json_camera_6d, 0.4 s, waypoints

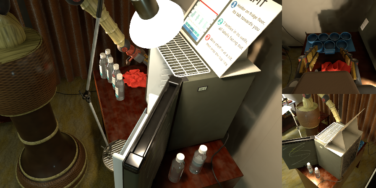R 81 -199 1540, 67 35 65, 30 67 -68, 85. Base. Camera 1780, 5 -72 -69
{"arm": {"position": [0.081, -0.199, 1.540], "rotation": [0.675, -0.651, -0.347, 0.300, 0.672, -0.677], "gripper": 0.085}, "base": [0.000, 0.000, 0.000]}

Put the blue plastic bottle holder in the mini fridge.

{"arm": {"position": [0.079, -0.193, 1.547], "rotation": [0.678, -0.648, -0.347, 0.297, 0.674, -0.676], "gripper": 0.085}, "base": [0.000, 0.000, 0.000]}
